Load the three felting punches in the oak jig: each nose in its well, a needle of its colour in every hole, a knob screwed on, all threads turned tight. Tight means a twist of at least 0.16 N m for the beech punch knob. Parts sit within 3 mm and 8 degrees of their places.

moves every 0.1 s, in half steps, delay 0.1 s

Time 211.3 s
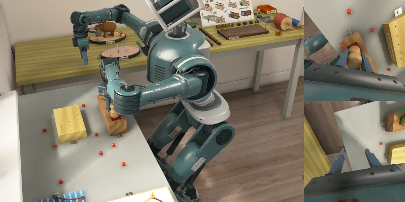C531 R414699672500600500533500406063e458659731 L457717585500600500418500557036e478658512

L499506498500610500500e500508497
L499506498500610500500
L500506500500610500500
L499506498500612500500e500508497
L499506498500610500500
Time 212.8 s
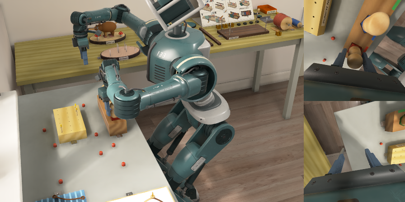C531 R414699672500600500533500406063e458659731 L457718584500600500572500569047e478661511

L500500500500390500500
L500500500500392500500e502490499
L500500500500392500500
L500500500500390500500
L500500500500388500500
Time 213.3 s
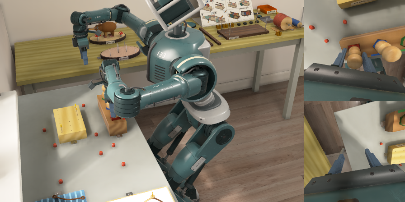C531 R414699672500600500533500406063e458659731 L457718584500600500491500600047e478660511

L500500500500390500500e499488506
L500500500500392500500
L500500500500392500500
L502500499499390498500
L500500500499388498500e500490500
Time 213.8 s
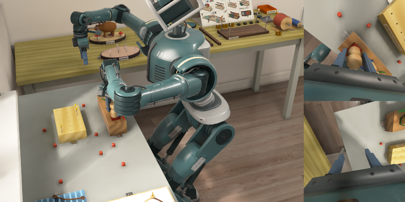C531 R414699672500600500533500406063e458659731 L457718584500600500411500546047e478658511

L500500500500390500500
L500500500500390500500
L500500500500390500500e501488502
L498500501500390500500
L500500500500390500500
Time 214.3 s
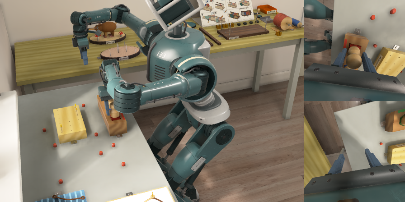C531 R414699672500600500533500406063e458659731 L457718584500600500413500450047e478655512

L500500500500390500500
L500500500500390500500e501486502
L501500502500390500500
L500500500500390500500
L500500500500390500500
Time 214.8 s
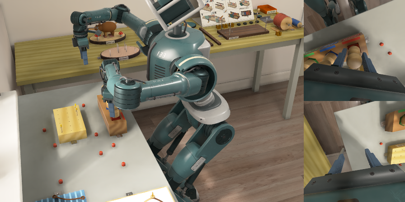C531 R414699672500600500533500406063e458659731 L457718584500600500494500400047e478652512

L500500500500388500500e501488504
L500500500500390500500
L500500500500390500500
L500500500500390500500e503484503
L500500500500390500500
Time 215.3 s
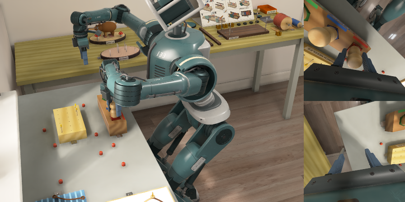C531 R414699672500600500533500406063e458659731 L457718584500600500582500442047e479649513

L500500500500398500500
L500500500500434500500
hold
hold
L500500500500500500460
